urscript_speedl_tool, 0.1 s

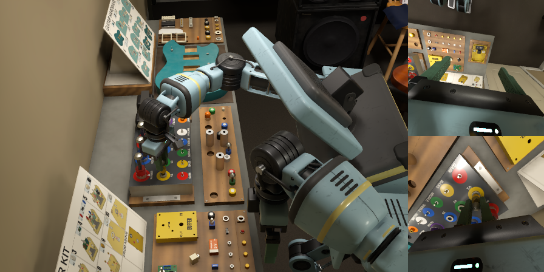R -152 974 947, 1 100 0, -47 0 -88, 19. L 112 721 511, 0 100 0, -5 0 -100, 110. Base. Camera 1081, -1 67 74, 100 2 0

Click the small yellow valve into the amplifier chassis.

speedl(in_tool([0.004, 0.002, 0.003, 0.00, 0.00, 0.00]), a=5) # right
rq_move(231) # right
speedl(in_tool([0.000, 0.000, 0.000, 0.00, 0.00, 0.00]), a=5) # left
rq_move(0) # left
set_base([0.000, 0.000, 0.00])
